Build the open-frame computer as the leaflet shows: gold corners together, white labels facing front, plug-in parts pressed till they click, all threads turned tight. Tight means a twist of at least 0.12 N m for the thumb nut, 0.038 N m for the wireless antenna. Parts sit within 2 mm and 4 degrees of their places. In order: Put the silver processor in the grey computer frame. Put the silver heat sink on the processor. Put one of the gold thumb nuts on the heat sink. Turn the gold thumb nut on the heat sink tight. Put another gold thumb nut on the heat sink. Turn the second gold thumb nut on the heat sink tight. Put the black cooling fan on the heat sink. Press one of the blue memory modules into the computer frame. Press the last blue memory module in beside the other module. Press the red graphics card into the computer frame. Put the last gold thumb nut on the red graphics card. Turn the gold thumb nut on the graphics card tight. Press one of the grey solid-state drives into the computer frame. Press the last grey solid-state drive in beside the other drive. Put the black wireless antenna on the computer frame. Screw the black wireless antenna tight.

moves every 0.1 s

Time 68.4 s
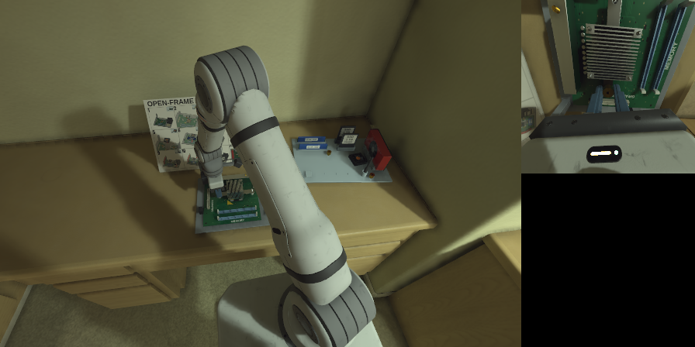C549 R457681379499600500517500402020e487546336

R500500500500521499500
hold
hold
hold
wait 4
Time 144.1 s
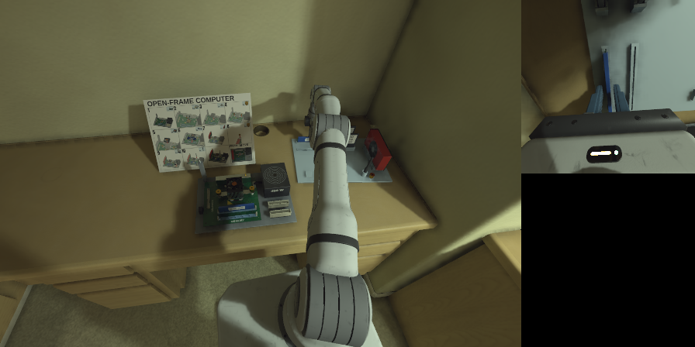C549 R557684460500600500502500400020e544600372

R500500500500500500480
hold
hold
hold
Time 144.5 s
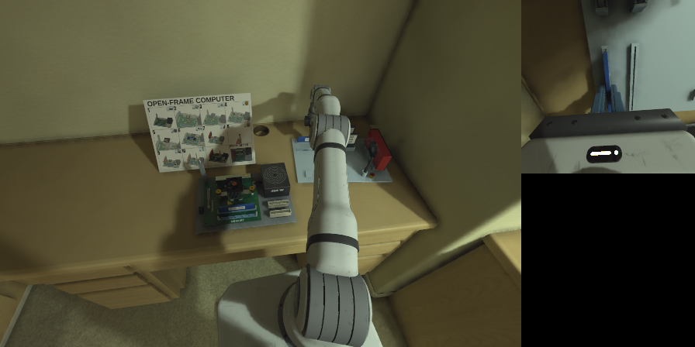C549 R557684460500600500502500400007e544601372

hold
hold
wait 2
R500491500
R499481498
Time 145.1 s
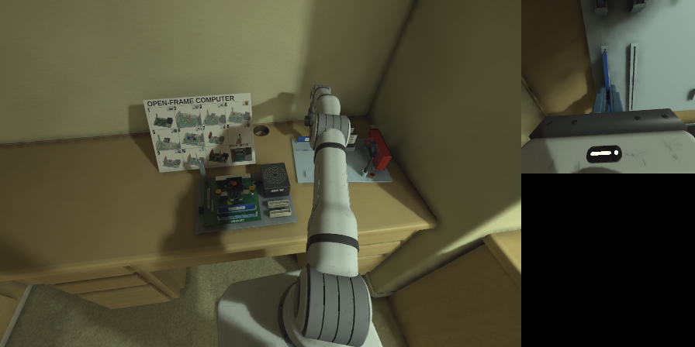C549 R557683460500600500502500400006e544600371

R492472490500499500500
R483470479
R475471469500499500500
R471475463
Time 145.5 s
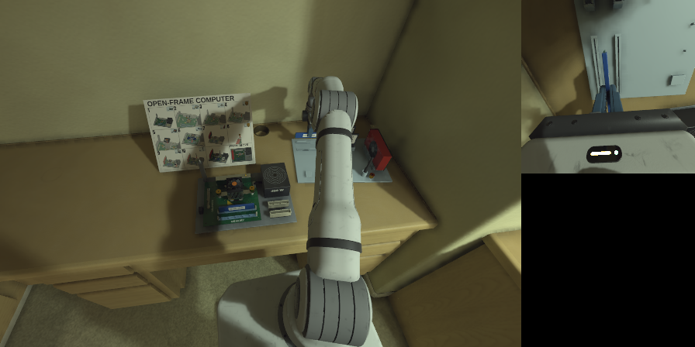C549 R550671452500600501503501400006e540577367

R470478460499499501500
R469481460499498501500
R468484460
R468486459
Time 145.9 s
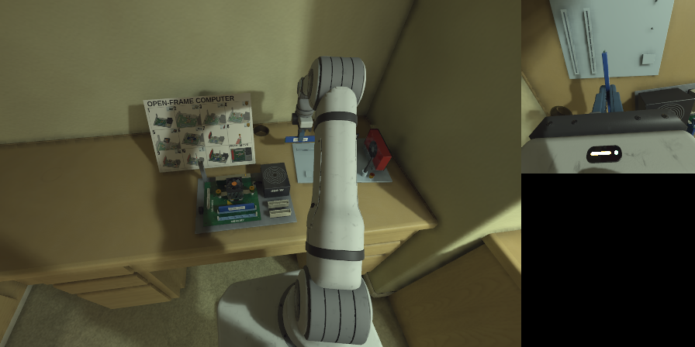C549 R537663435500600501505501400006e533555356

R468487459499499500500
R468488459
R467489458500499500500
R467490458
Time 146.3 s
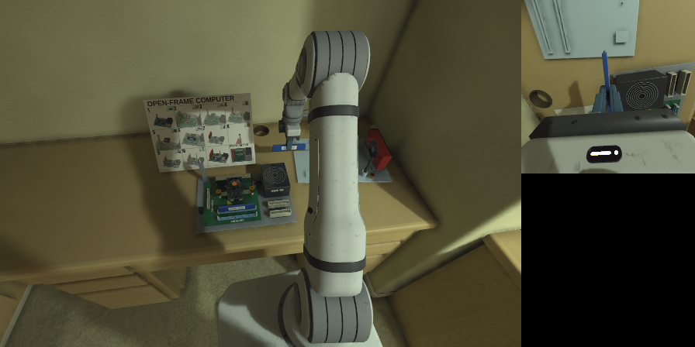C549 R523658417500600501506501400006e526541344

R467492458499499500500
R468494459499499500500
R467495459500499501500
R467496458500499501500
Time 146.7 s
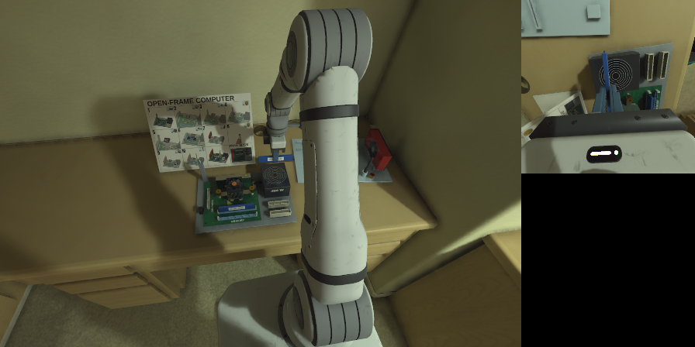C549 R509655399500600501508501400006e519532333

R467497458499499500500
R467500459499498500500
R467502458
R468505458
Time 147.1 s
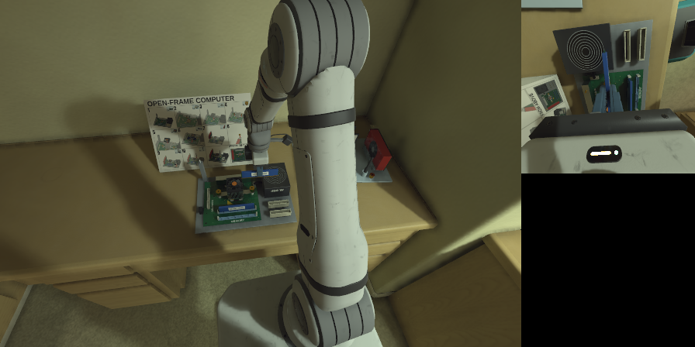C549 R494655380500600500510500400006e513526323

R468509459500499501500
R468514461
R471521464500499500500
R475528468500499500500
